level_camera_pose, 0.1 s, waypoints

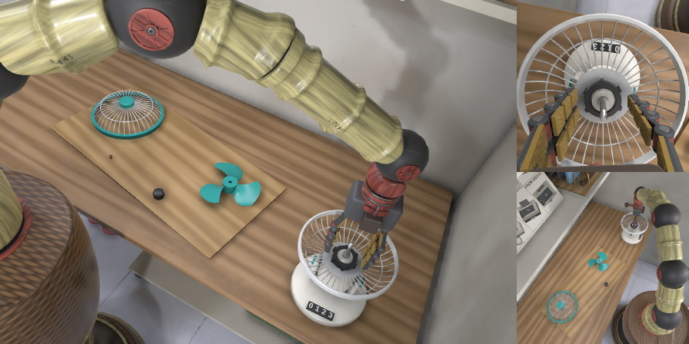R 273 691 456, -1 100 0, -96 -1 28, 66. Camera 866, 9 72 69, 99 -12 0
R568673364499600500404499528066

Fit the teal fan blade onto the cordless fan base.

R565659368499600500402499517051
